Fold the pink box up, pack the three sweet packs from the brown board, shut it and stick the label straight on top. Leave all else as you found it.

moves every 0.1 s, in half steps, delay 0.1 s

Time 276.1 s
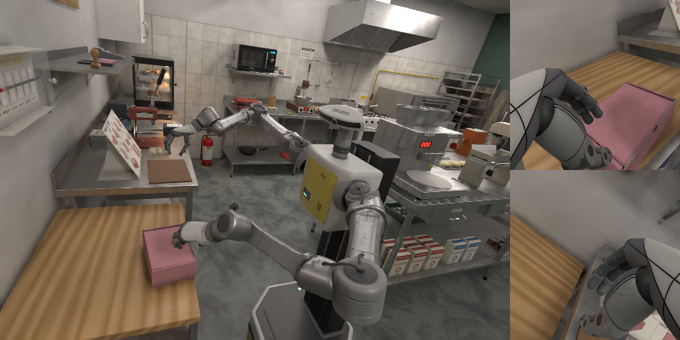C524 R420619550477597491408476468036t514525634i525577635m506577635r489577631e514580629 L466651430491589544599513494040t514477634i525422636m507421635r489418631e567606353

R496476528 L515470460475530494500t500497499m500501500r500506500
R501494506 L517474459473530495500t501487497i500508498m500503499r500507500
R502498499501500502500 L517474459473530495500t500499500i500502500m500501500r500501500
L516474462475530494500t500499501i500503500m500504500r500502500
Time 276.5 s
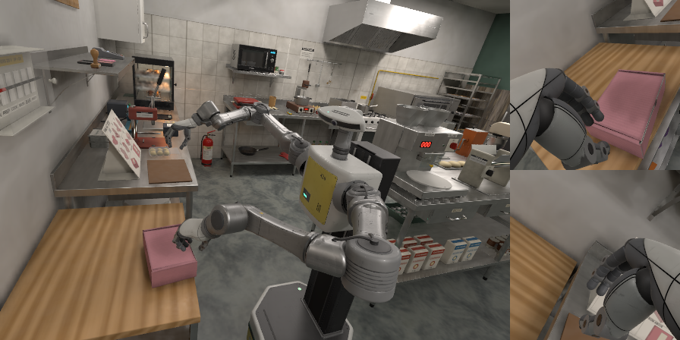C524 R419615556478597492408476470036t514525634i525576635m506577635r489577631e518579631 L469646421501596528595507471025t516468633i525429635m507425635r489425632e569591353

L517474463475530494500t500501502m500503501r500504500
L519474462475530497500t500497500i500504500m500504500r500506500
L518474461475530497500t501496500m500505500r500505500
L518474461473530495500t501495500i500504500m500505500r500505500
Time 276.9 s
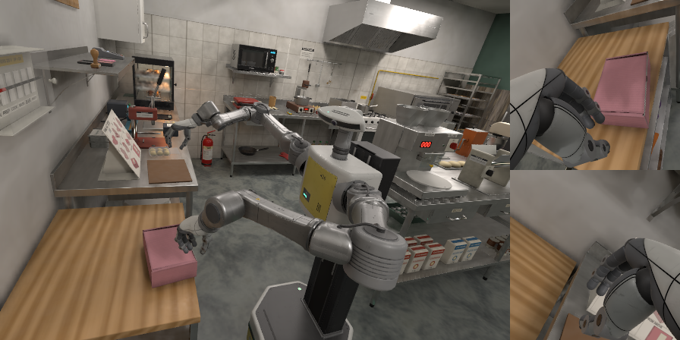C524 R419615556477597493408476470036t514525634i525576635m506577635r489577631e518579631 L473641412508599509587498450022t515469634i525431635m507429635r489429632e569584354

L516474462475530494500t500498500i500501500m500502500
L515480472481522496500t501491497i499505498m500502499
L508490486489510497500t500499500i500501500m500501500
Lt500496499i500502500m500501500
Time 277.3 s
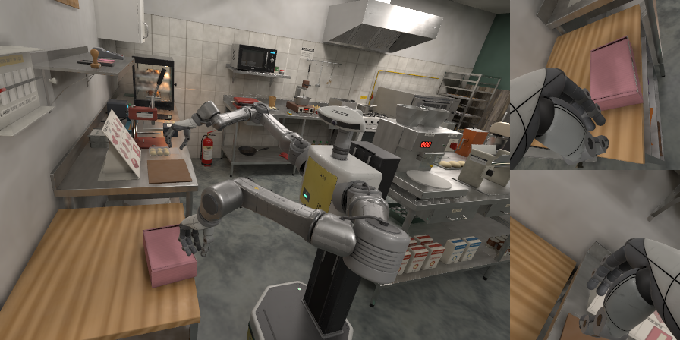C524 R419615556477597493408476470036t514525634i525576635m506577635r489577631e518579631 L476636404510599492576487437011t517462633i524436634m507433635r489434632e569581355

Lt500490497i500505499m500503499
L502500499500500500500t501483494i499509497m500505498
Lt499505502i500497501m500500501
Li501494502
